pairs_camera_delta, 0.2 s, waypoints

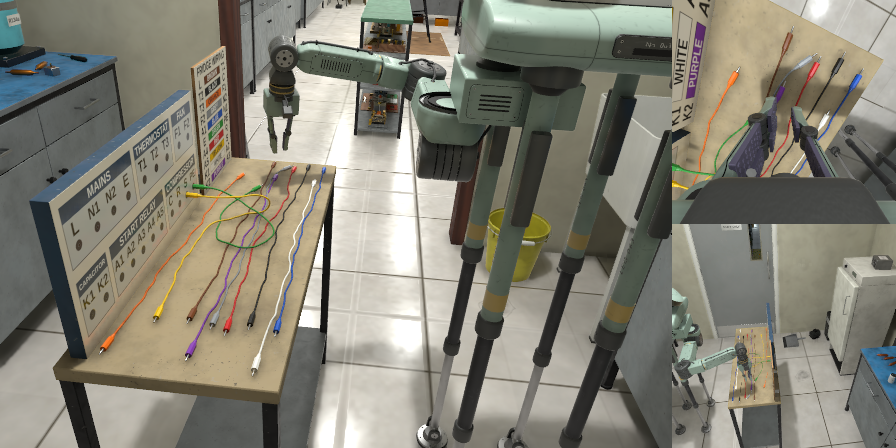R -152 -216 1429, -10 79 60, 95 -9 28, 18. Base. Camera 1410, 4 -87 -49

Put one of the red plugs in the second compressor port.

position x=+19 y=-19 z=+38 rotation rx=-0.8 ry=+13.3 rz=+6.9 | base forward=+0 left=+0 turn_left=+0.0
